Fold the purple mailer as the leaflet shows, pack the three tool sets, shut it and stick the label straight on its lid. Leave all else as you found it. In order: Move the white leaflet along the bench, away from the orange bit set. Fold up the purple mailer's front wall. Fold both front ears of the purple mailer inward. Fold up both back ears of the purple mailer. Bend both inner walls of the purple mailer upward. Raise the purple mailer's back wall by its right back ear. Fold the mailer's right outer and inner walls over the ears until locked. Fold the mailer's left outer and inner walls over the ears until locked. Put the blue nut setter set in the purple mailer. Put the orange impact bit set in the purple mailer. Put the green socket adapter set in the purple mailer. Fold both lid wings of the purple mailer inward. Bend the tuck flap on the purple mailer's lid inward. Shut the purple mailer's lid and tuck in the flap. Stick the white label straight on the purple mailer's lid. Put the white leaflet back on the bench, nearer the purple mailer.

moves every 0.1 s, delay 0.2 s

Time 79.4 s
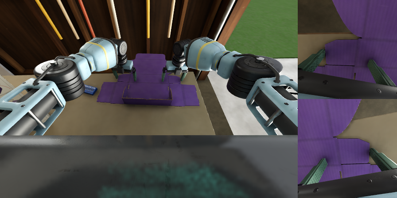C556 R535634377495600499599505511110e569558311 L463633380505600499598495481110e436560310 E500556

R496496499512499505500 L504497499512502493500
R497496499515499506500 L504497498514502492500
R497496499516500507500 L505497497515501492500
R497495500515501507500 L505497498514500491500
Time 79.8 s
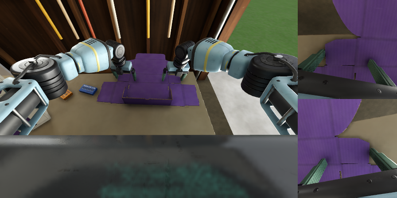C556 R535633378491599512599508512110e579555310 L463632381511599512598492480110e424558309 E500556

R495495502509505506500 L506496500509495492500
R495496504503510506500 L506496503503491493500
R495495506501512507500 L506496506500488493500
R495495506501512508500 L506496506500488492500
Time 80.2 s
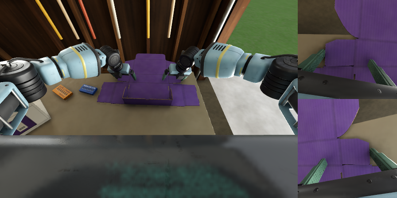C556 R535631378485594529599513508110e590554307 L463631381518594529598487484110e409558306 E500556

R496494504501508507500 L505495503500492492500
R496493501501503506500 L505494500500497493500
R495493500501500505500 L505493499500500495500
R495493499500499504500 L505493498500501496500
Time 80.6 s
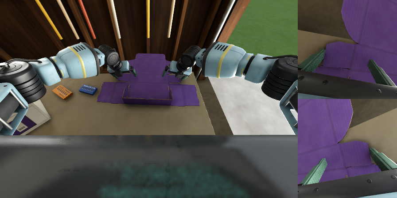C556 R534629380482593533597521494110e592554307 L464629383521592531598478498110e408559305 E500556

R495493499500499504500 L506493498500501496500
R494492500501499504500e503495500 L506493499
R494493500 L506494499500501497500e499495501
R493493500 L507494499500501498500
